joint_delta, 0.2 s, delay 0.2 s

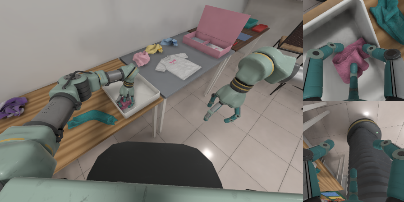R joints 90 62 -87 124 -113 106 26, 377 -260 1000, -10 14 -98, -99 -6 10, 89, tips 0 -53 147, 46 26 146, -46 26 147. L joints 74 18 -96 59 -138 116 138, 545 203 818, -24 26 -93, -64 68 36, 48, tips 0 30 147, 28 -16 146, -31 -17 146. Torso joints 397. Base. Head 3 52. Camera 102 2 1425, 62 3 -79, 5 -100 0

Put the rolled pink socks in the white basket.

R500500500500500500500501t500500500i500501500m500501500 L509497498499503508496493t500498500i496502499m505501501 B500500500
